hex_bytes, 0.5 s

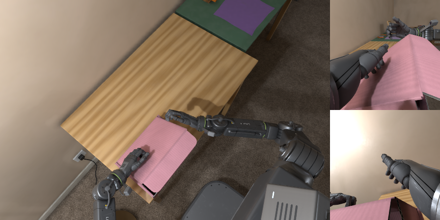R -18 904 315, -88 19 -44, -47 -49 73, 0, tips 54 80 67, 19 68 88, 4 71 93, -11 66 89, -27 57 76. L -116 961 179, 66 75 12, -7 22 -97, 0, tips 54 -80 67, 20 -68 88, 4 -71 93, -11 -66 89, -27 -58 77. Base. Camera 1116, -4 92 40, 100 4 0

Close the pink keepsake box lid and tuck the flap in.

91A67C7B67754D74D7FE1800800800800800800800800800800800800800800800800800800800800800FFF800800800800800800805810807800800800800800800800800800
